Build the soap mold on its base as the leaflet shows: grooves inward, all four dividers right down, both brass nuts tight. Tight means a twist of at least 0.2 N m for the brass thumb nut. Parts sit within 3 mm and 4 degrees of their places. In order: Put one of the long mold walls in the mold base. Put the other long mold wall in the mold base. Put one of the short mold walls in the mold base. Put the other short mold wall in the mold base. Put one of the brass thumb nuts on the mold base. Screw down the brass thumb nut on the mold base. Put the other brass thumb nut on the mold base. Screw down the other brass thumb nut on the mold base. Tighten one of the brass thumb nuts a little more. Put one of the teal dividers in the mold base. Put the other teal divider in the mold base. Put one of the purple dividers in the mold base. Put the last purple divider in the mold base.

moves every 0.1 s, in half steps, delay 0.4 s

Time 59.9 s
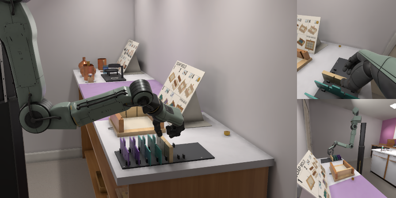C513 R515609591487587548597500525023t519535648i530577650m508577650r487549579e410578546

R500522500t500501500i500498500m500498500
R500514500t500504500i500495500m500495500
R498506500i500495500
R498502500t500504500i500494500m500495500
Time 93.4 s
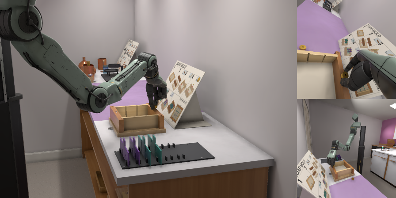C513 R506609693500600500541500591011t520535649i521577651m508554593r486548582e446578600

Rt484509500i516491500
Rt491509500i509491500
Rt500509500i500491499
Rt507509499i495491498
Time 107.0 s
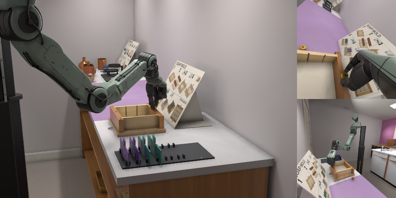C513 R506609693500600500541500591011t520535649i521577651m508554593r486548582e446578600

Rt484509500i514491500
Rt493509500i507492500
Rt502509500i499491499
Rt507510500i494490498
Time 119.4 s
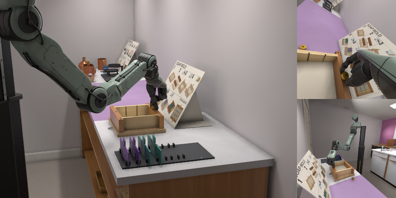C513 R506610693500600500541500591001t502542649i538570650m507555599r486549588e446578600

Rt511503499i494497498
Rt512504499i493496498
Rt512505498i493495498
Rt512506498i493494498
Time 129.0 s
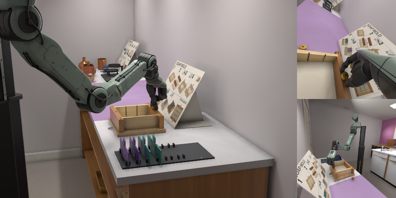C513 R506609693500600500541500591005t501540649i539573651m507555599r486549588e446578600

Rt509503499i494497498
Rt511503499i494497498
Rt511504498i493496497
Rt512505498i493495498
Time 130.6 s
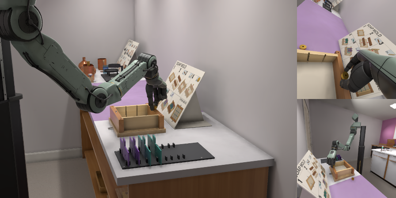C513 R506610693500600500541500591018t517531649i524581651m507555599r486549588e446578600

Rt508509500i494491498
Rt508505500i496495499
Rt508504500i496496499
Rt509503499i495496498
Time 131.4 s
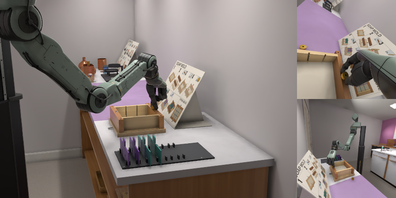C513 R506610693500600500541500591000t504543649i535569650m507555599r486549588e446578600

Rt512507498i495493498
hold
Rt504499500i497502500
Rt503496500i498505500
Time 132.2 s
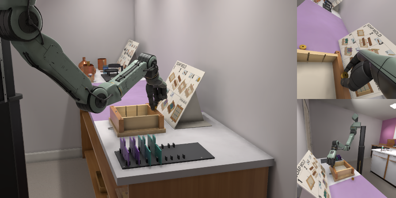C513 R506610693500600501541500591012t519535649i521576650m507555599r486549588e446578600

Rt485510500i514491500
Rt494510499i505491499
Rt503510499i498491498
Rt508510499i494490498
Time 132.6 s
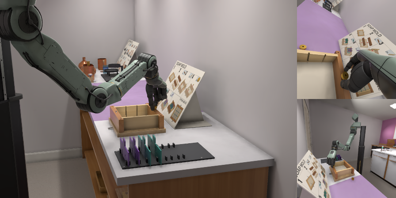C513 R506610693500600500541500591018t517531649i524581650m507555599r486549588e446578600

Rt508505500i495494499
Rt508503500
Rt509503500i496496498
Rt510503499i495497498
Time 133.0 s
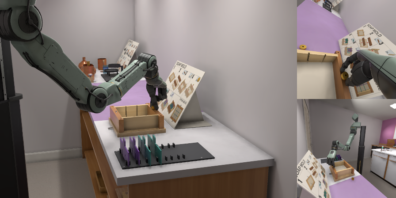C513 R506610693500600500541500591000t502543649i538569649m507555599r486549588e446578600

Rt511503499i493497498
Rt512504498i492497498
Rt513505498i492495498
Rt513506498i493494498
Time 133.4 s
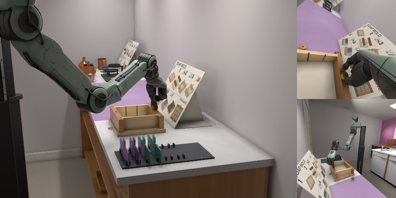C513 R506610693500600500541500591001t505542649i535569650m507555599r486549588e446578600

Rt512508498
Rt508499500i497502500
Rt506497500i498505500
Rt505496500i499506500
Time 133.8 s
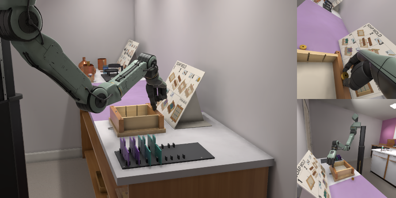C513 R506610693500600500541500591009t511537648i526574650m507555599r486549588e446578600

Rt498497500i502504500
Rt489500500i509500500
Rt483505500i515495500
Rt483509500i515491500
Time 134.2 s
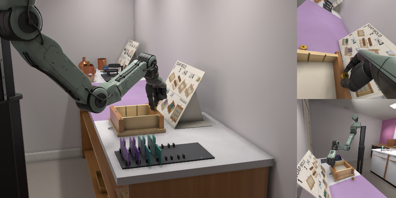C513 R506609693500600500541500591014t519534649i521578651m507555599r486549588e446578600

Rt491510500i509491499
Rt500510500i501491499
Rt507510499i496491498
Rt508509499i494491498
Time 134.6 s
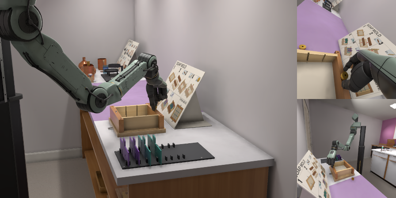C513 R507610693500600500541500591016t510533649i530580651m507555599r486549588e446578600

Rt508504500i496495499
Ri496495499
Rt508503500i496496498
Ri496496498
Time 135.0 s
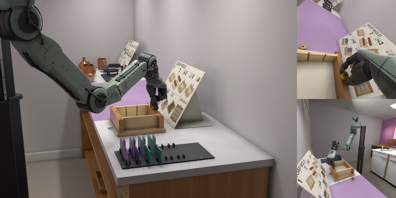C513 R506610693500600500541500591000t503544649i537568650m507555599r486549588e446578600

Rt509503500i496496498
Rt510503499i496496498
Rt511503499i496496498
Ri496496498
hold
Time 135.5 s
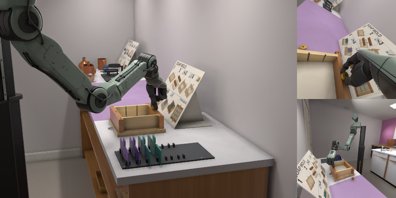C513 R506610693500600500541500591001t504543648i534569650m507555599r486549588e446578600

Rt506504500i498497499
Rt503498501i501502500
Rt501494501i502506500
Rt502494501i501506500
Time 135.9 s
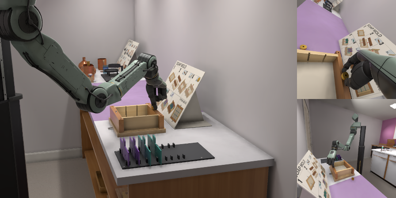C513 R506610693500600500540500591004t506540648i531572650m507555599r486549588e446578600

Rt504495500i497505500
Rt508496500i493504500
Rt510497500i491503500
Rt499500500i501500500
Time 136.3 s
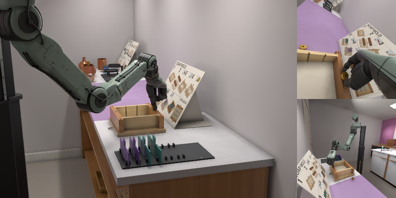C513 R506610693500600500541500591009t507537648i531575650m507555599r486549588e446578600

Rt501500500i498500500m500498495r500500497
Rt504499500i496500500m501498492r500499492
Ri495501500m501498492
Rt504497500i497502500
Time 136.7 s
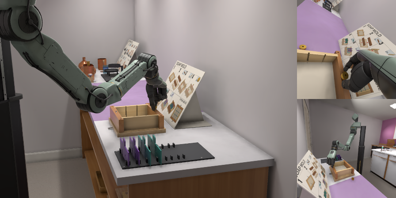C513 R506610693500600500541500591018t515532649i525581650m507555599r486549588e446578600

R500496500t501496500i498504500
hold
hold
hold
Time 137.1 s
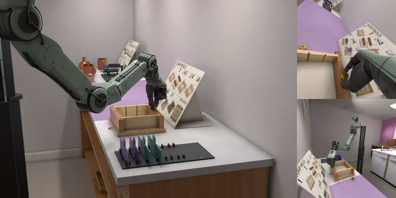C513 R506610693500600500541500591018t518531649i521581650m508553591r486548581e446578600

hold
R500492498
R500474498
R488458505502502498500
R469448518509504493500
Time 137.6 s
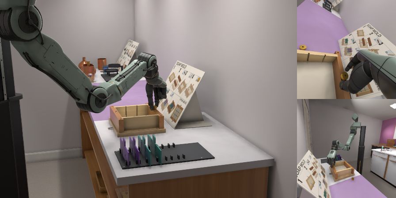C513 R506609693500600500541500591023t519527649i520585650m508553590r486548580e446578600

R443454535519510488500
R418474551529516486500
R401496562531518488500
R397512564524520496500
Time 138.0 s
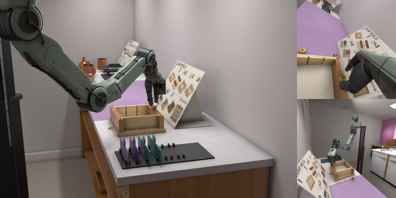C513 R505603694502600502542497591023t519527649i520585650m508553590r486548580e446577601

R401526566514520503500
R407540568501520510500
R417550563487518513500
R434554553479516514500
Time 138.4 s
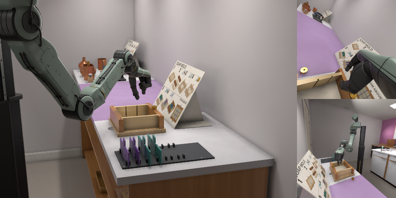C513 R487598707512597521551476582023t519527649i520585650m508553590r486548580e433585599

R447558542475514514500
R462558529477512510500
R475554518483508507500
R487540511490504505500
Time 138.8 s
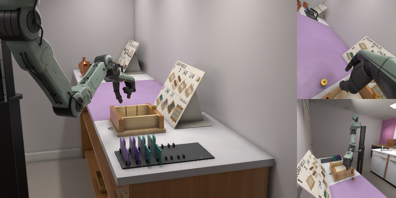C513 R467607720507598517565483574023t519527649i520585650m508553590r486548580e422584606

R494524504
R498512500
hold
R500500500
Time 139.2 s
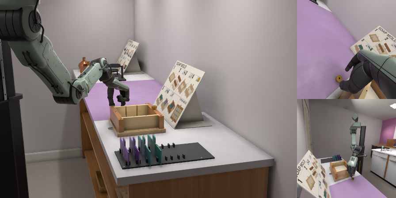C513 R459620726500600500571500570023t519527649i520585650m508553590r486548580e420574618

hold
hold
hold
R500508500
R500516500
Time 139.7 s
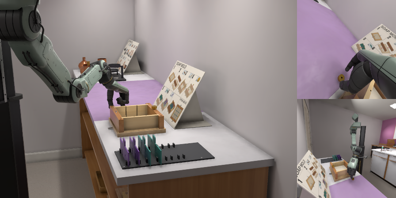C513 R459622726500600500571500570023t519527649i520585650m508553590r486548580e420573619

R500522500
R500524500
R498522498
R498518498t500503500i500497500
R500512500t500506500i501494500
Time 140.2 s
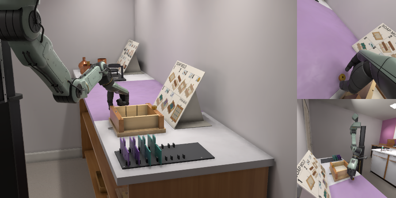C513 R459625726500600500571500570023t519527649i520585650m508553590r486548580e420574618

R500506500t500506500i501494500
Rt500505500i501494500
Rt500504500i500494500
Rt500504500i500494500
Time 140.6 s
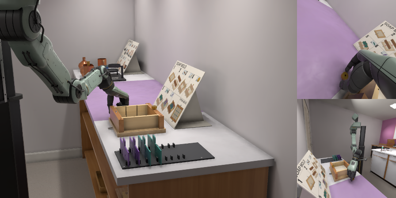C513 R459629726500600500571500570021t519528649i520584650m508553589r486548580e419574618

Rt500501500
Rt500503499i501495498r500500499
Rt501507498i502491497m500500497r500500497
Rt501511497i502489497m500499496r500500496
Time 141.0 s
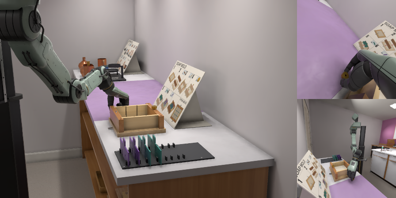C513 R459629726500600500571500570012t519534649i520577651m508553589r486548580e419574618

Ri501490497m500500496r500500496
R500496500m500500496r500500496
R500476500502496498500m500500496r500500497
R500452498504488498500m500500496r500501497
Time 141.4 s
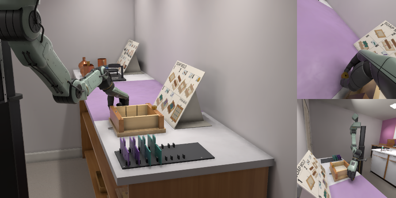C513 R459630726500600500571500570010t519535649i521575650m508553588r486548578e419574618

R500436494510476495500m500500496r500501497
R501432490515464493500
R501432482515456491500m500500497r500501497
R502426474515450489500m500500497r500501497
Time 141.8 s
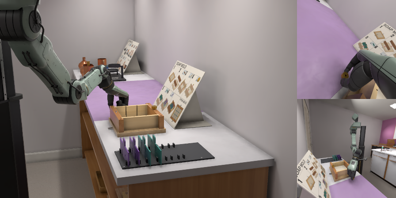C513 R459626726501600501569498572010t519535648i521575650m508553583r486548573e419575618

R501424464513444489500
R502430452509442487500m500501498r500502498
R505444437503442488500
R506460425495442490500
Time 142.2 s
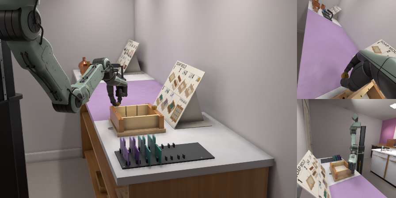C513 R459611724506599513546486588010t519535648i521575650m508553578r486550570e421581610

R506478419489442493500
R506498417484442495500
R506514421480444498500
R508524427476444502500
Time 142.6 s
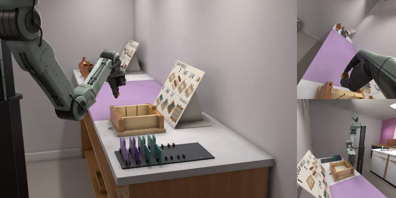C513 R459597712508597521503479598010t519535648i521575650m509554576r486552567e426586602

R507530435476450504500
R506532445478460506500
R503532458484472505500
R504524474492486505500
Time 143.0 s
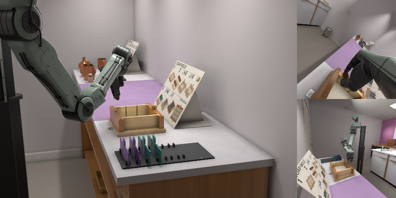C513 R460598694506599513460491591010t519535648i521575650m509554576r486552567e433586598

R503516486496496502500
R500508494
R500504498498500500500
hold
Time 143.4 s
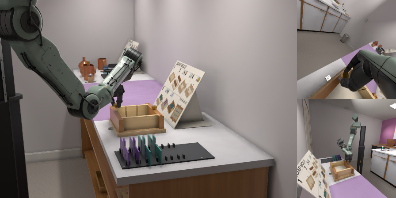C513 R461605683501600501438500578010t519535648i521575650m509554576r486552567e438584598

hold
hold
hold
hold
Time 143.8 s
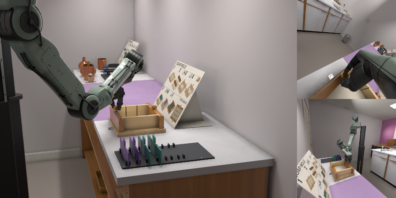C513 R461607682500600500437500578010t519535648i521575650m509554576r486552567e438584597

R498500500
R496502500
R498504498
R500504498
R500506500
R500506500
R500506500
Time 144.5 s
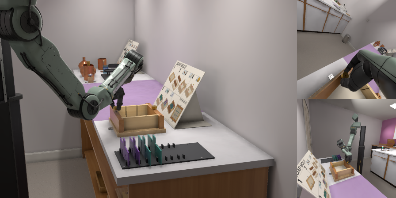C513 R461607682500600500437500578010t519535648i521575650m509554576r486552567e438584597

R500504500
hold
R500500500500502500500
R500500500500512500500
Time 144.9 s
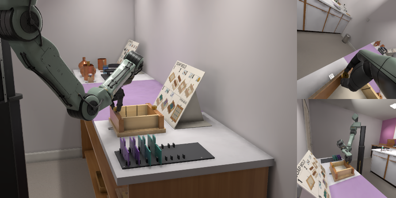C513 R461608682500600500437500578010t519535648i521575650m509554576r486552567e438584597

R500500500500524500500
R498500500500538500500
R500500500500552500500
R500500500502566500500
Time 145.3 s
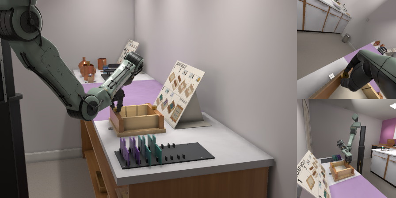C513 R461609682500600500438500579010t519535648i521575650m509554576r486552567e438585597

R500500500502576498500
R500500500500578498500
R500502500500578500500
R500502500500578500500
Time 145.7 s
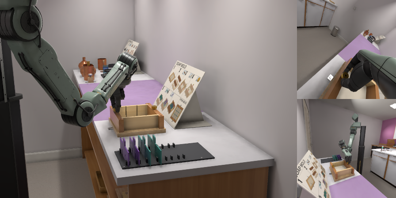C513 R461609682500600500468500595010t519535648i521575650m509554576r486552567e434589593

R500500500500580498500t503510498i501491498
R500500500500580498500
R500502500500578498500
R500502502498578498500
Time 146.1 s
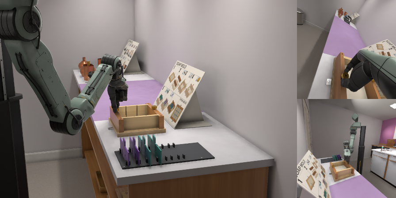C513 R461609682499600500527500596010t518535648i521575650m509554576r486552567e424595587

R500500502498576498500
R500502500498564498500
R500500500498546498500
R500500500498524500500
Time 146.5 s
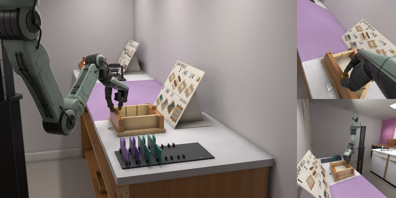C513 R461609682500600501577500564010t519535649i521575650m509554576r486552567e417596588

hold
hold
Rt501507498i501493498m500500501r500500501
Rt500499500i500501500m500500502r500499502
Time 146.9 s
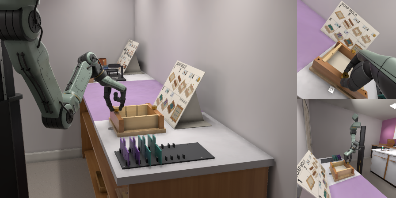C513 R461609682501600501597499526011t519535649i521575650m509554576r486552567e414593595

Rt499495500i500505500m500500503r500499503
Rt495496500i504504500m500500503
Rt489500500i511500500m500500503r500500502
Rt485506500i515494500m500500503r500500502
Rt486509500i513491500
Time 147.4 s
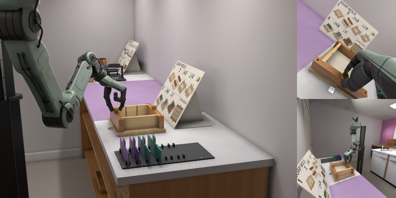C513 R461609682500600500597500525012t519534649i521576650m509554577r486551568e414592596

Rt494509500i506492500m500500502r500500502
Rt502509500i499492499
Rt508510500i495491498
Rt509506500i495493498m500500501
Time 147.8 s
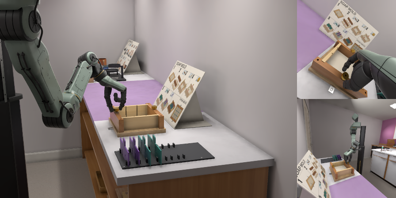C513 R461609682500600500597500525011t505534649i535575650m509554581r486551571e414592596

Rr500499501
Rt509504499i496496498
Rt510504499i495496498
Rt511505499i494496498
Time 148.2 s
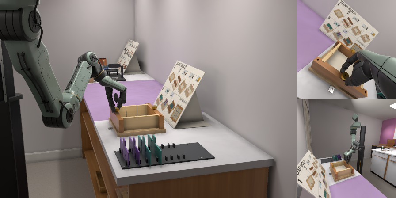C513 R461609682500600500597500525000t503542649i536567650m509554583r486551573e414592596

Rt511505498i493496497
Rt512506498i493495497m500500501
Rt511507498i493494498
Rt510508498i495493498
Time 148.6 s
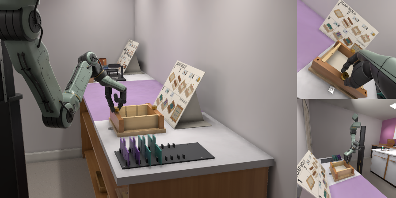C513 R462609682500600500597500525004t507539649i533570650m508554583r486550574e414592596

Rt505500500i496501500
Rt503498500i499503500
Rt501496500i500505500
Rt498497500i502503500
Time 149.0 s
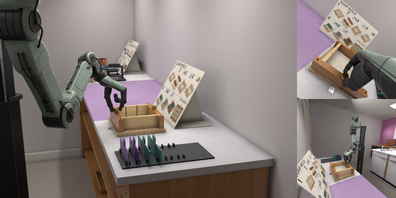C513 R462609682500600500597500525010t515535649i523575650m508554584r486550574e414592596

Rt492499500i508501500
Rt486504500i513496500r500500501
Rt485509500i515492500
Rt490509499i509491499
